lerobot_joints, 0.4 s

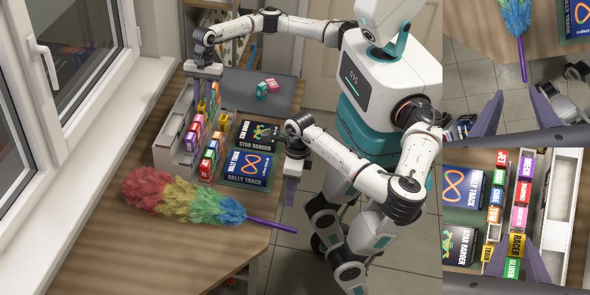R joints 83 47 -75 79 -90 89 148, 563 -271 166, 9 19 -98, 90 -44 0, 27. L joints 99 54 -89 117 98 -94 37, 397 222 197, 0 0 -100, -45 -89 0, 50. Torso joints 353. Base. Camera 784 1121 1255, -15 -72 -67, -98 21 -1
{"right_j1.pos": 83.2, "right_j2.pos": 46.8, "right_j3.pos": -75.1, "right_j4.pos": 78.8, "right_j5.pos": -90.1, "right_j6.pos": 88.9, "right_j7.pos": 147.7, "right_grip.pos": 21, "left_j1.pos": 99.0, "left_j2.pos": 54.3, "left_j3.pos": -89.4, "left_j4.pos": 117.3, "left_j5.pos": 98.4, "left_j6.pos": -94.4, "left_j7.pos": 36.6, "left_grip.pos": 39, "t1.pos": 353.2, "forward.pos": 0.0, "left.pos": 0.0, "turn_left.pos": 0.0}

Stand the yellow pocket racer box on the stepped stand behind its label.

{"right_j1.pos": 81.4, "right_j2.pos": 47.1, "right_j3.pos": -75.5, "right_j4.pos": 79.2, "right_j5.pos": -90.8, "right_j6.pos": 87.0, "right_j7.pos": 147.5, "right_grip.pos": 19, "left_j1.pos": 99.0, "left_j2.pos": 54.3, "left_j3.pos": -89.4, "left_j4.pos": 117.3, "left_j5.pos": 98.4, "left_j6.pos": -94.4, "left_j7.pos": 36.6, "left_grip.pos": 39, "t1.pos": 353.2, "forward.pos": -0.1, "left.pos": 0.0, "turn_left.pos": 0.0}
